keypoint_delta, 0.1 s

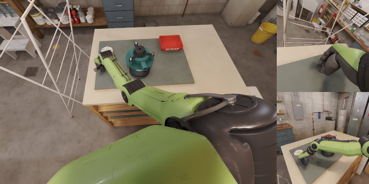R -256 666 517, -2 100 2, -69 -3 73, 8, tips 15 31 124, 24 54 125, 5 55 125, -11 43 56. Base. Head -24 63. Camera 695, 0 89 45, 100 0 0

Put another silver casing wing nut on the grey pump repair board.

R499504500495500506506501494t500511497i498495498m500495498r500500500 B500500500
